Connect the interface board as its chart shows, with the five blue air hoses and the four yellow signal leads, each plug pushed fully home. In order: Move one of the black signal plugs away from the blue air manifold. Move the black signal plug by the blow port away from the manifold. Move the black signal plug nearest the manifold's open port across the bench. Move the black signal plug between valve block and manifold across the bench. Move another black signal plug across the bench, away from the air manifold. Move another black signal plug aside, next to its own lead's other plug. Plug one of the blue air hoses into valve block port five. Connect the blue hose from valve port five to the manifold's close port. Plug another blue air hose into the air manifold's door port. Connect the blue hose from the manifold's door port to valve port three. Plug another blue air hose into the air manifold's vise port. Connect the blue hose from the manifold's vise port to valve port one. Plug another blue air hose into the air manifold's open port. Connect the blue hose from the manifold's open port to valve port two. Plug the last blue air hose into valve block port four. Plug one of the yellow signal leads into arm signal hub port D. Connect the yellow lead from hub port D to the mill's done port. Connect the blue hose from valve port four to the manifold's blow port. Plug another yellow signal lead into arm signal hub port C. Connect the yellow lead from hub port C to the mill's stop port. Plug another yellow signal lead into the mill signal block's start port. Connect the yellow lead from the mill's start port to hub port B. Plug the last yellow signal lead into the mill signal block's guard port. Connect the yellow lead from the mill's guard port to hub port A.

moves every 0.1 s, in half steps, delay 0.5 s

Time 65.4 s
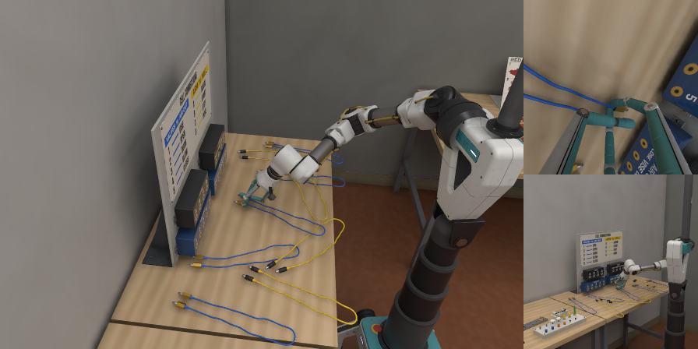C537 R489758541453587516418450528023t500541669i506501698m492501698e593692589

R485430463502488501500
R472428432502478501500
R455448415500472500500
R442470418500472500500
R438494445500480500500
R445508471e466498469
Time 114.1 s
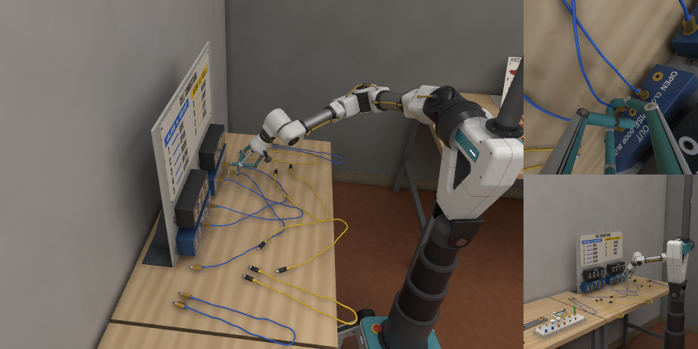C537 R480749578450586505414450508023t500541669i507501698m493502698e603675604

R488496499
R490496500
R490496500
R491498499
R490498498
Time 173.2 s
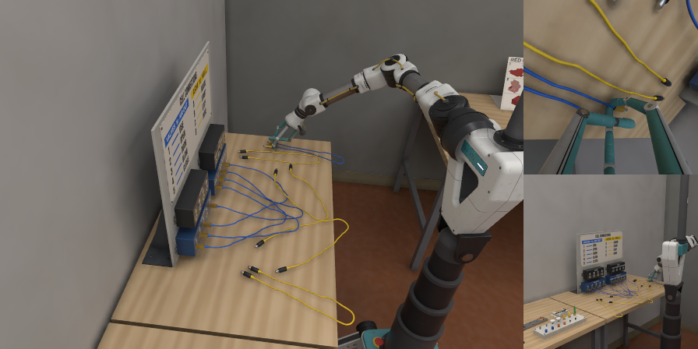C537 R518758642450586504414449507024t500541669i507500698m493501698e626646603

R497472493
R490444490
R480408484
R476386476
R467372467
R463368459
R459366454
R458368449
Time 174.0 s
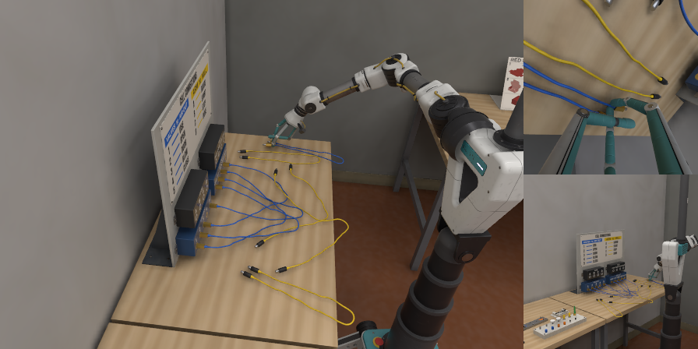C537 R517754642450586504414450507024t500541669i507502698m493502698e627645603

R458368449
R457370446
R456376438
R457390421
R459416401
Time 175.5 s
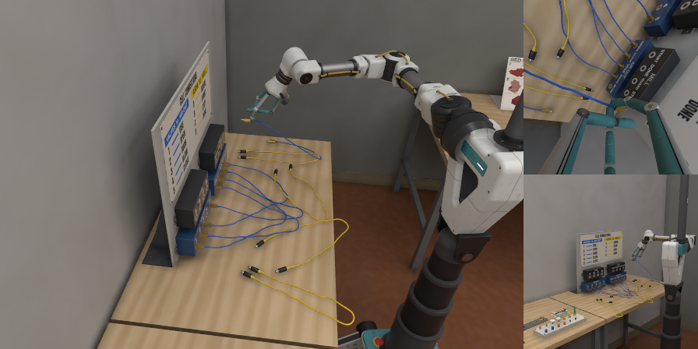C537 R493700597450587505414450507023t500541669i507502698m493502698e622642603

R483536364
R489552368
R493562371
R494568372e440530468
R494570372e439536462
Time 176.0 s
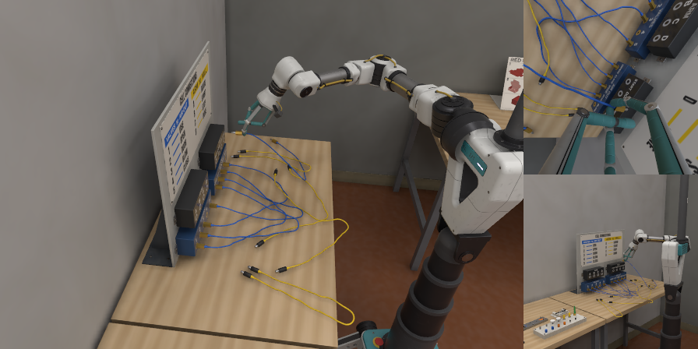C537 R487698572450586505414450507023t500541669i507502698m493502698e609645599

R493570373e435538457
R495572375
R495580382
R495590394
R496606414
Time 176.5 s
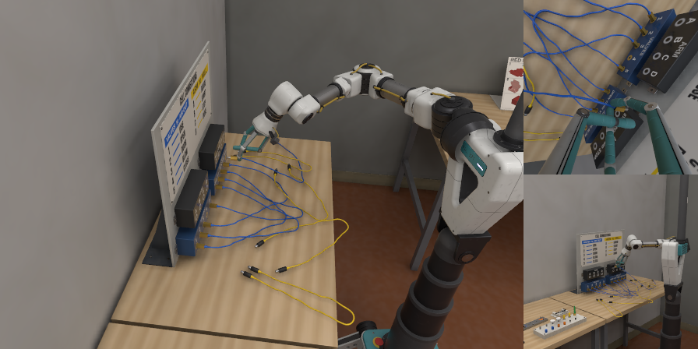C537 R484709544450587505414450507023t500541669i507502698m493502698e596651593

R494618435e471560458
R485616455e476552461
R472602471499500502500
R460574484
R457548495
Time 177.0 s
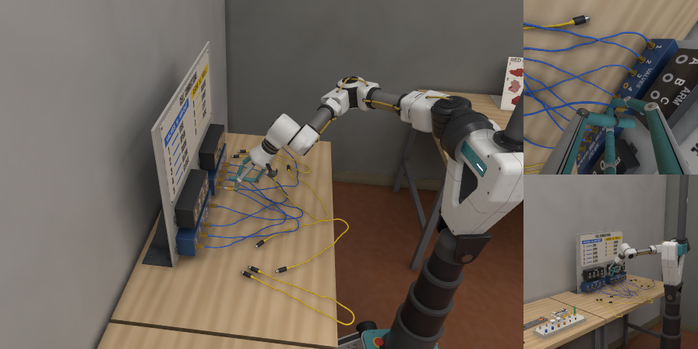C537 R482724522450587505414450507024t500541669i507502698m493502698e583659584

R467522499
hold
hold
R501498498
hold
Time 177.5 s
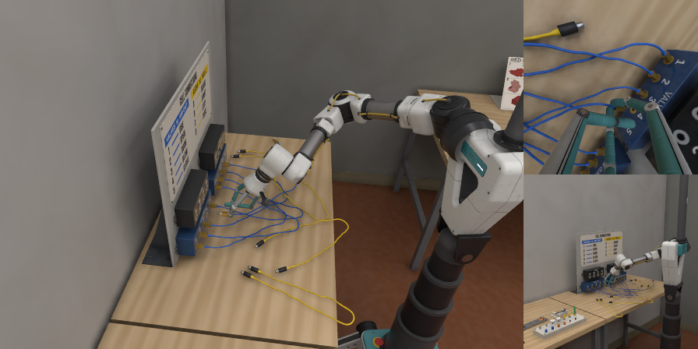C537 R477746513450587504414450507023t500541669i507502698m493502698e577670575

hold
hold
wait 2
R503498500
hold
hold
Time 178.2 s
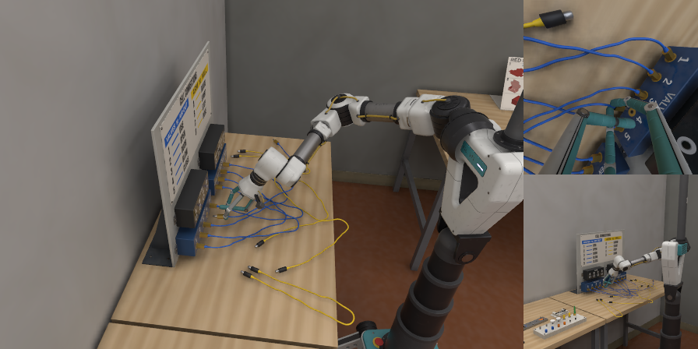C537 R473749513450586504414450507023t500541669i507502698m493502698e575671573

R493496500500502500500
R484496501500504500500
R477494501500506500500
R478496500500506500500
R482496502502506501500
R486496500
R488496499
R490496498
R491498499
R490498500
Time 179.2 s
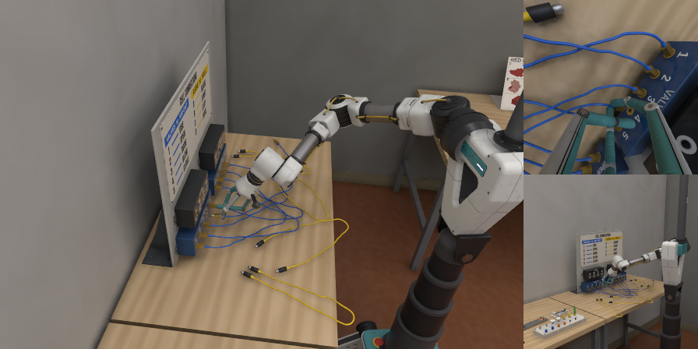C537 R471749514450587505414450509023t500541669i507502698m493502698e573672571

R490500500
R490498500
R491498499
hold
hold
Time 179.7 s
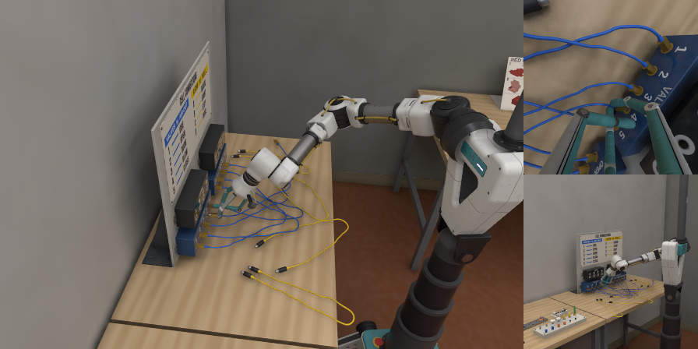C537 R467749514450586507414450511023t500541669i507502698m493502698e572672569

hold
R490496500501500506500
R484496501501500513500
R482496502502500518500
R482496502502500518500
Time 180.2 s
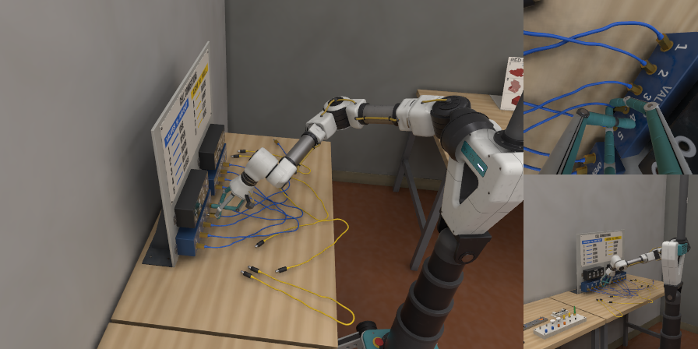C537 R466749515450586507414450511023t500541669i507500698m493500698e571672568

R480494501502500518500
R474492502501500516500e502502501
R472492502
R468490504501500508500i489511499m513510499
R471490504i486514500m516513499
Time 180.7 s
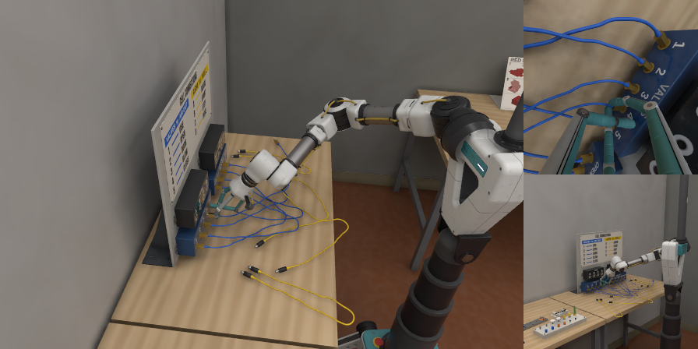C537 R464749515445584507417445510024t500541669i507498697m493498697e572673568

Ri485513500m517512499
R492496501m518511499
R503500500499500502500i484513499m520511498
R514502498498500496500i483512498m521510496
R521504498498500489500
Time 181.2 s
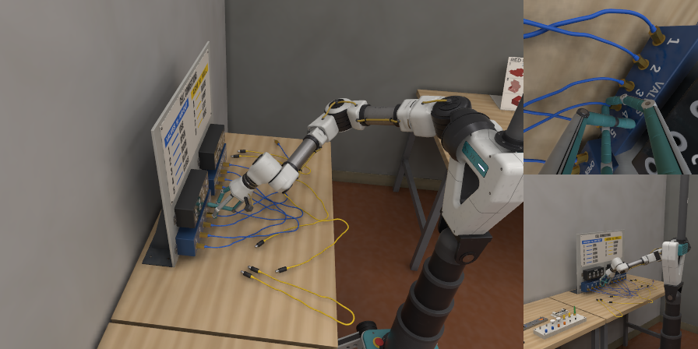C537 R461748515440580508421439510029t500541669i507491695m493492696e572674568

R517502497498500489500
Ri490502496m509502496
Ri486501493m512501494
R504498498501500498500i482500492m514500493
Ri477499490m519499491
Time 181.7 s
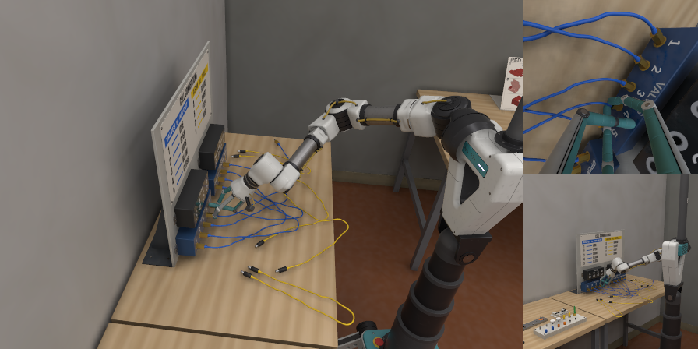C537 R463749515441580507421440510024t500541669i507497699m493497699e573674569

Ri472496488m524496489
Rm527494488
Ri491503494m509503494
Ri497507496m503506496
Ri502510496m497509496
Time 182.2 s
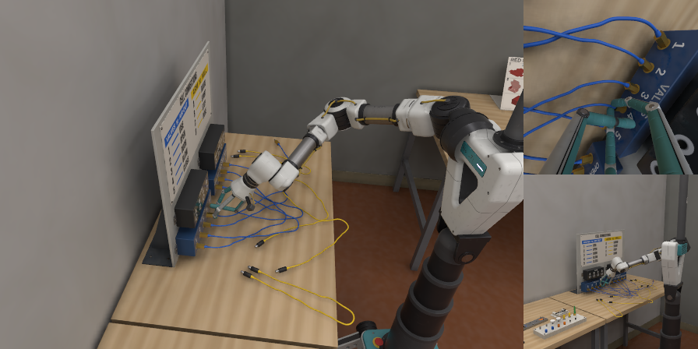C537 R464749515444583507418444510025t500541669i507503698m493504698e573674569

Ri506509499m493509499
Ri513506504m486506504
Ri514500506m488500506
Ri506495505m498495504
Ri497495502m505494501
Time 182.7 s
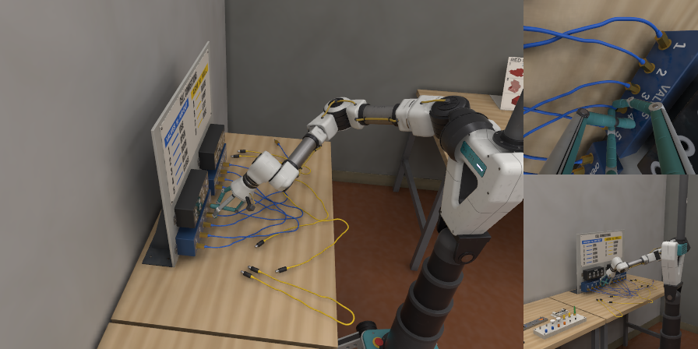C537 R464750515444583507418444510027t500541669i508506696m492506696e572674569

Ri494497500m506496500
Ri495499500m504498500
hold
hold
hold
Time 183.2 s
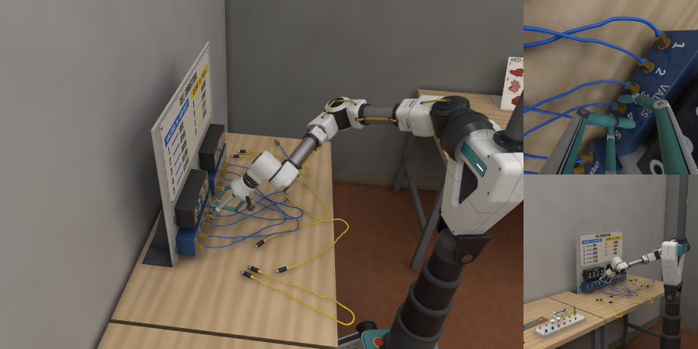C537 R464749515444583507418444510043t500541669i520510700m481511699e573673569

R517476500
R530456506500502500500
R543436532500508500500
R553434561498514499500
R555444592498520499500e555460565
R557458610500522497500e562460568
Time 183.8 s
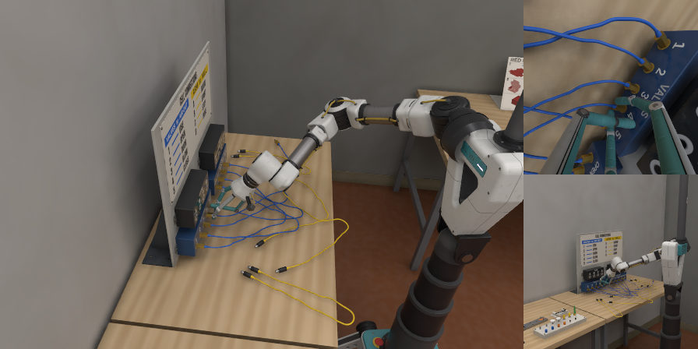C537 R464749515444583507418444510035t500541669i514508700m487508699e573673569

R558472620500524497500e568464564
R558484623500526497500e570466561
R558492623500526497500
R558496623500526497500
R558498623500526497500
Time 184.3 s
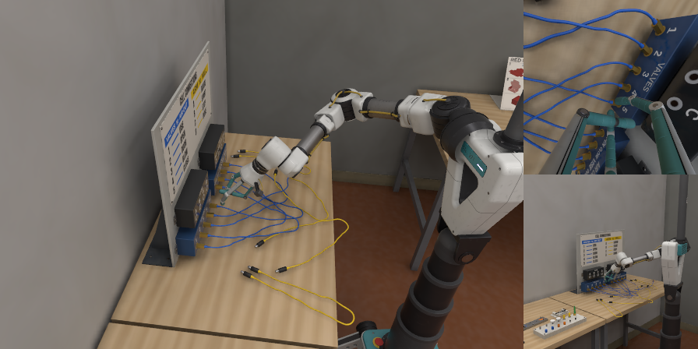C537 R473739525445583510419444517035t500541669i514508700m487508699e579669577

R559496626500526497500
R559496626500526497500
R559496626498526499500
R557496625500526500500
R557496625501526498500
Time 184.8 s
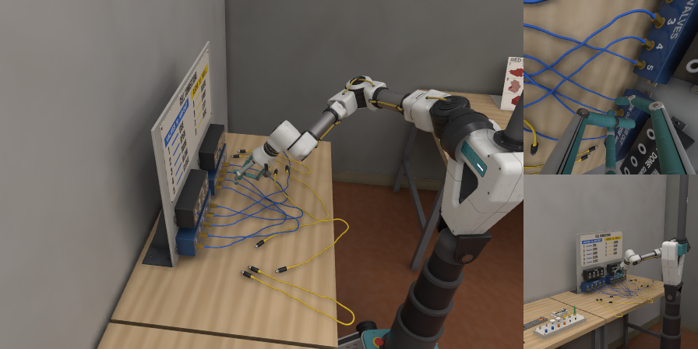C537 R484736550449584519422446531035t500541669i514508700m487508699e592662589

R557496625501526498500
R557496625500526497500
R559496626500526497500
R559496626498526499500
R559496626498526499500
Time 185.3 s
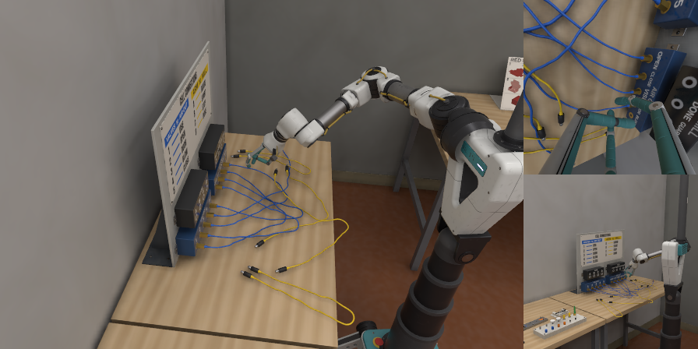C537 R496736577454585527428447545035t500541669i514508700m487508699e607656598

R557496625498526499500
R557496625500526497500
R557496625500526497500
R557502625500526497500
R555510624501524498500
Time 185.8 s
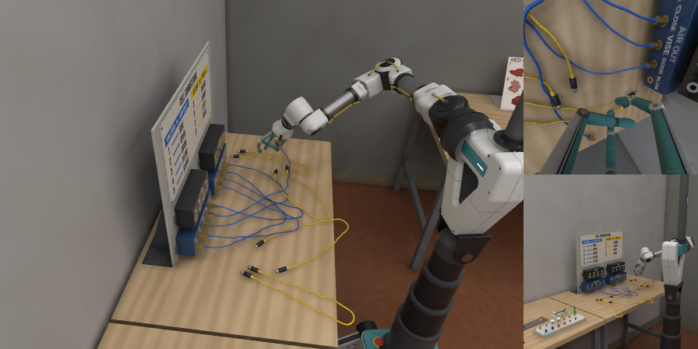C537 R507736603461585534437448557035t500541669i514508700m487508699e619649602

R550518613501522498500
R542524597500520500500
R526532567500514500500
R510538538500508500500
R500530514
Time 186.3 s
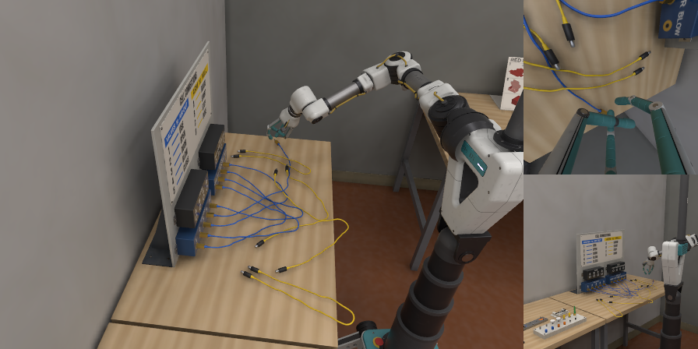C537 R519737628469586539447450568035t500541669i514508700m487508699e628643604

hold
hold
hold
hold
hold
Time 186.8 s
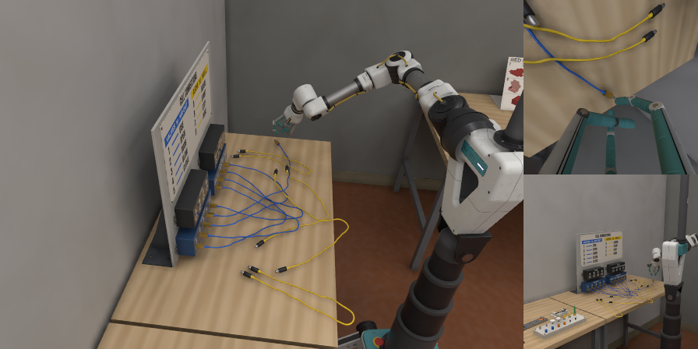C537 R525743645474587542454450574035t500541669i514508700m487508699e629643604

hold
hold
R502496497
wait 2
R483484486500494500500
R459470474500488500500
R433456460500480500500
R420452454500474500500
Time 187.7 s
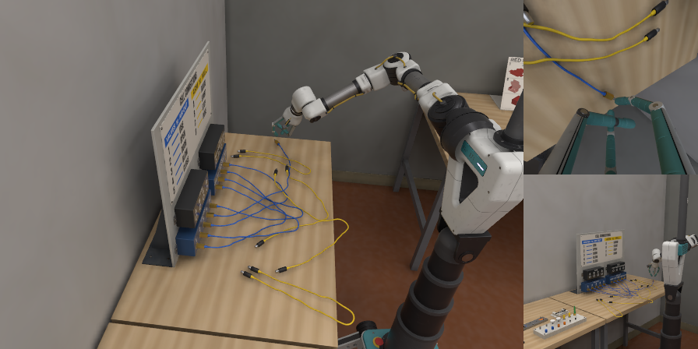C537 R525745645474587543454450574035t500541669i514508700m487508699e628644604

R431460459500466500500
R453472472500458500500
R473484483502454501500
R482488490502450501500
R485492490502450501500
R484494491500450500500
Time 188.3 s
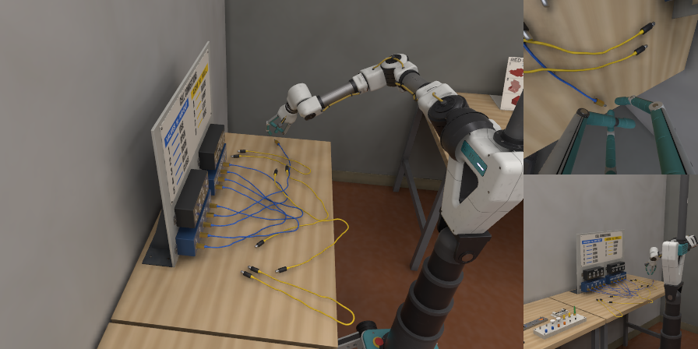C537 R516740640470587540448450569035t500541669i514508700m487508699e625646603

R482494490499450502500
R482496490499450502500
R482494490499450502500
R482496490500450500500
R482498490500450500500
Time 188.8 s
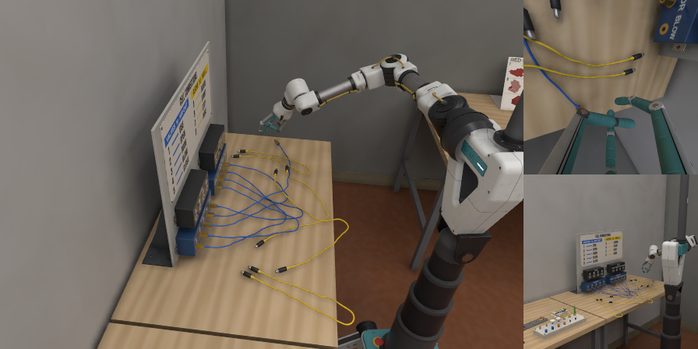C537 R507737636460587530429450550035t500541669i514508700m487508699e625645603

R481498492500450500500
R480498491500450500500
R476498488500450500500e454518490
R462504478500452500500e434522483
R442506467500456500500
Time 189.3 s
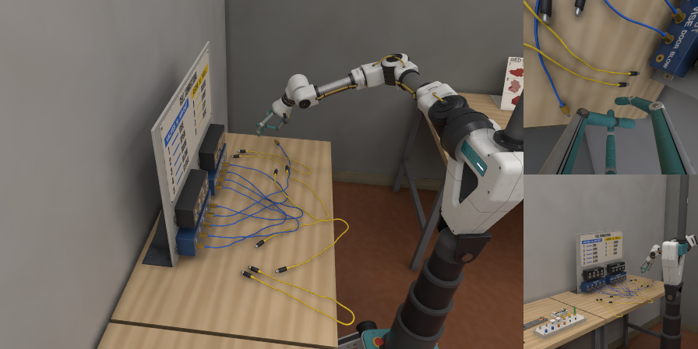C537 R503736633452587514417450523035t500541669i514508700m487508699e625645603

R422516458500462500500
R414524455503468500500
R426534466
R447536478
R472528491500496500500
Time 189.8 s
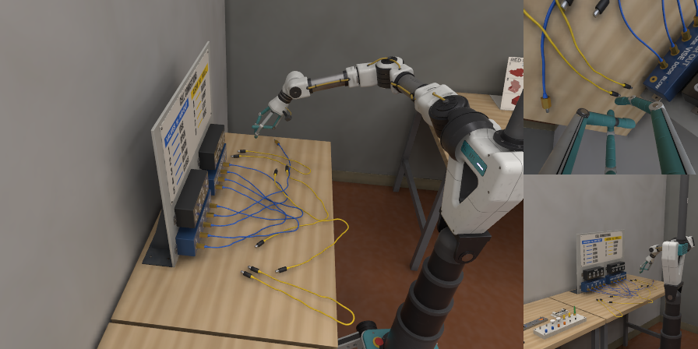C537 R498737631450587496414450494035t500541669i514508700m487508699e618648602

hold
hold
hold
hold
hold
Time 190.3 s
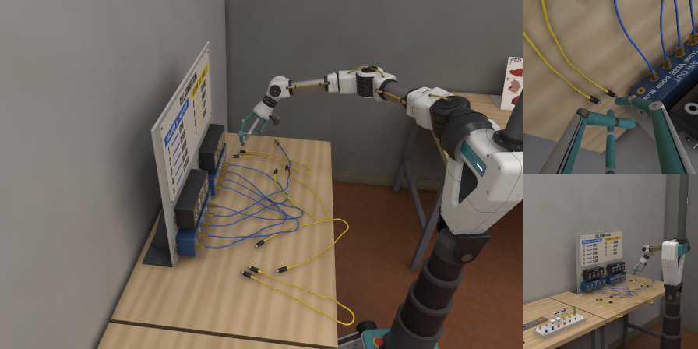C537 R483743624452587487416450477035t500541669i514508700m487508699e600655595

hold
R505494496
hold
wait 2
R505516493502510501500
R507536490502518501500
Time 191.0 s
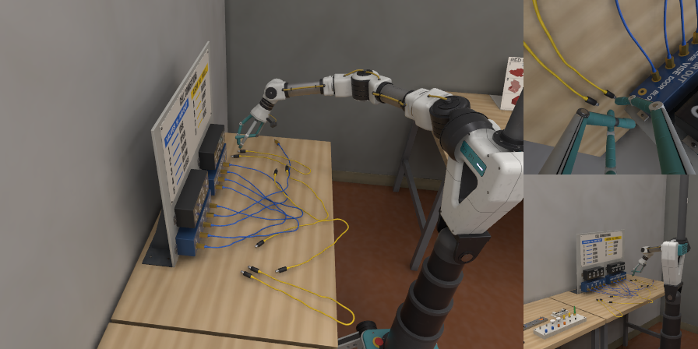C537 R481745623452587486417450476035t500541669i514508700m487508699e597657593

R509556484502524501500
R507560486500526500500
R506556487
R506544492
R505526496
R505510496502502501500
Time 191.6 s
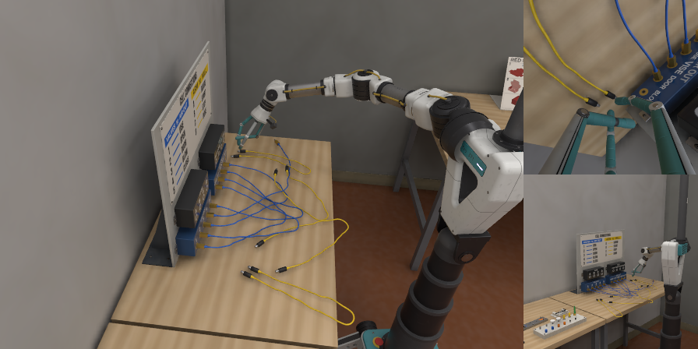C537 R481747623451587488416450479035t500541669i514508700m487508699e598657593

hold
hold
hold
hold
Ri486492496m513493497
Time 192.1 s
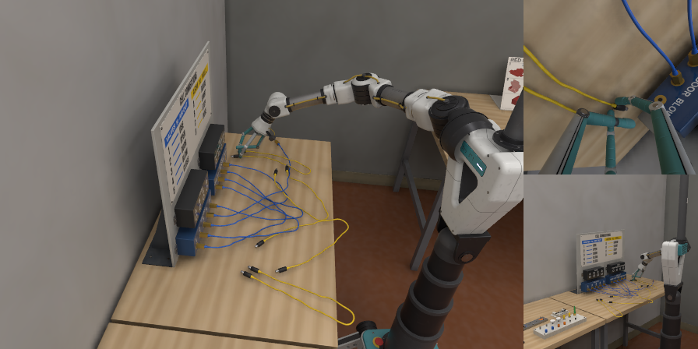C537 R482758622451587494414450489035t500541669i514508700m487508699e598660593

hold
hold
Ri486494495m514494495
Ri480492492m520492492
Ri476492490m524492490
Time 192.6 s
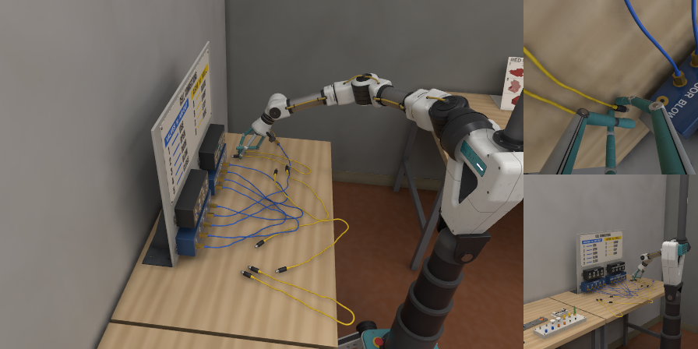C537 R482759622450587494414450489035t500541669i514508700m487508699e599660593

Ri474493488m526493488
Ri473496488m527496488
Ri471498488m528498488
hold
hold
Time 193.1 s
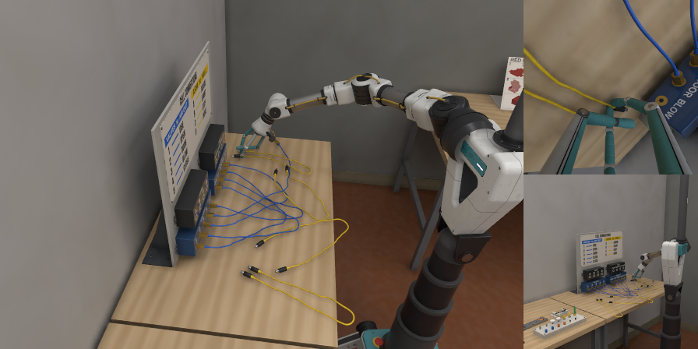C537 R482758622450586494414450489024t500541669i507501698m493501698e599660593

R509474497
R518446495500502500500
R526410491500504500500
R532386486500506500500
R533372477500506500500
R531366470500508500500
R527362465
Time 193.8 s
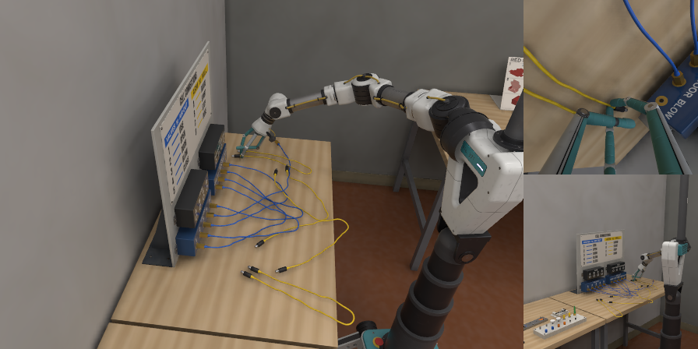C537 R482758622450587494414450489023t500541669i507501698m493501698e599660593

R525360461500508500500
R523360460
R524364456500508500500
R522378437498508499500
R517396417500508500500
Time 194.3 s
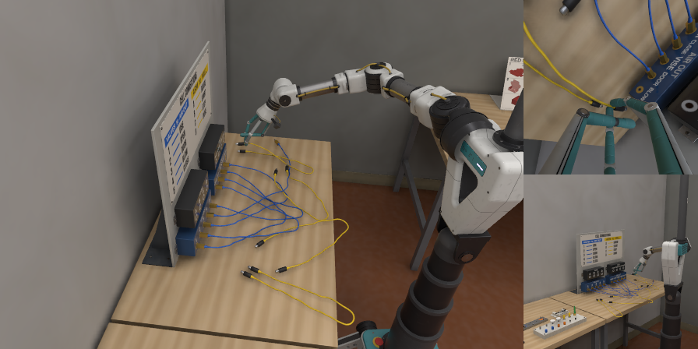C537 R487738620450587496414450493023t500541669i507501698m493501698e611651600

R512426389498508499500
R506450373500508500500
R502470360500508500500
R500478356500508500500
R500480356500508500500e465506495
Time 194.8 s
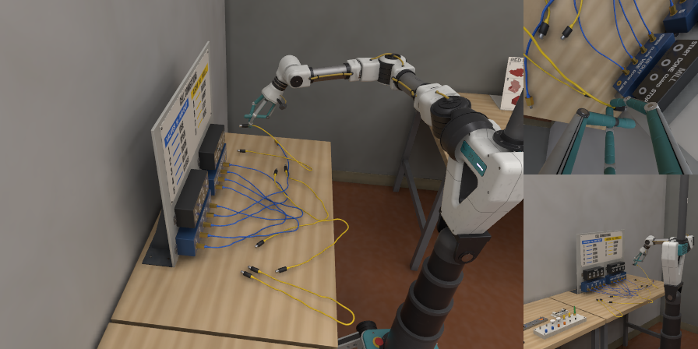C537 R492711612450586499414450497023t500541669i507501698m493501698e620644602

R500482356497508500500e458504490
R499486358499508502500
R497496357498508499500
R492514361500506500500
R488532363
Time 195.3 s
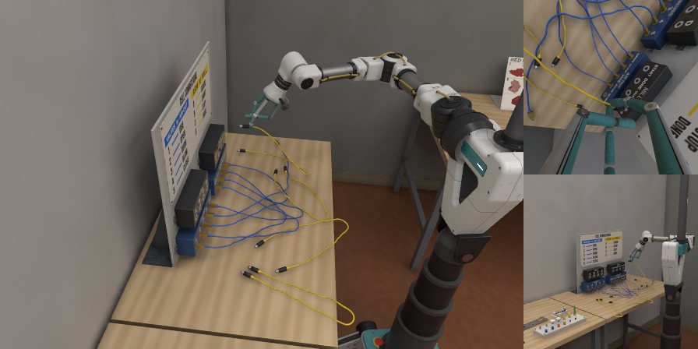C537 R493701588450587502413450502023t500541669i507501698m493501698e620643602

R485546368500504500500
R484554369500504500500
R483558371500506500500e417538455
R481560373499506502500e419542448
R480568379e423542446
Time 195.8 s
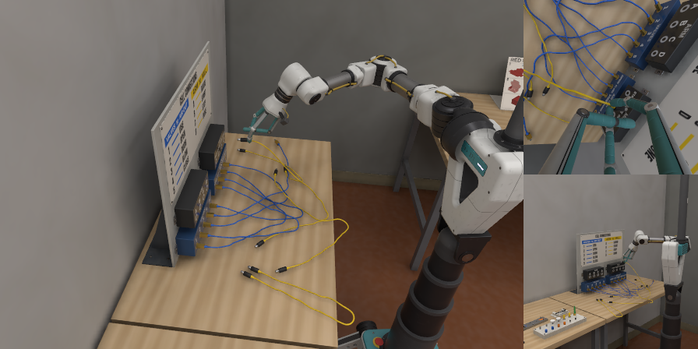C537 R492700560450587505414450507023t500541669i507501698m493501698e608646599

R476572391
R458568420
R439552451
R433532478
R439516494
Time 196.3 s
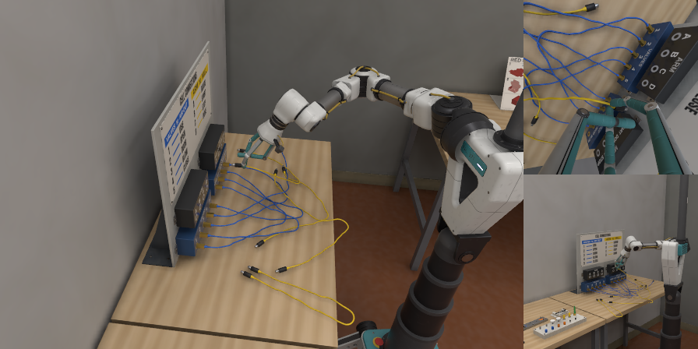C537 R488711535451587507414450510023t500541669i507501698m493501698e591653591

R460504499
R478498500
hold
hold
hold
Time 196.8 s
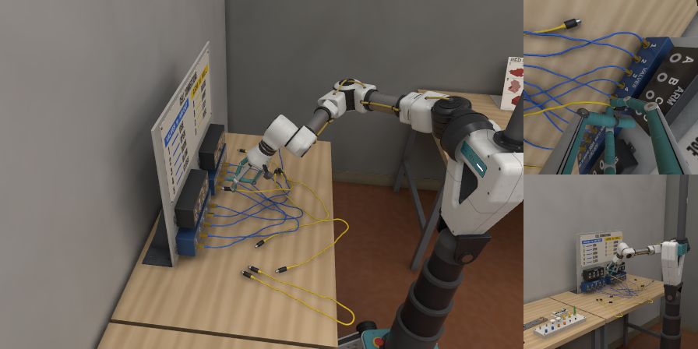C537 R480722520451587507414450511023t500541669i507501698m493501698e578661580

hold
hold
hold
hold
R503498500
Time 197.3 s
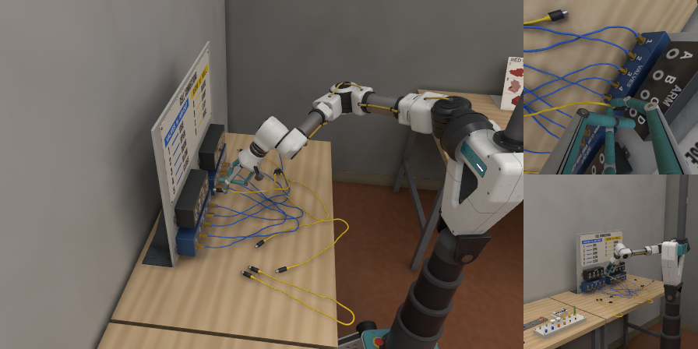C537 R473724520450587506414450511023t500541669i507501698m493501698e576662577

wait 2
R493494500500502500500
R486492500
R478490500500504500500
R480490498
R483492500
R487494501
R490496500
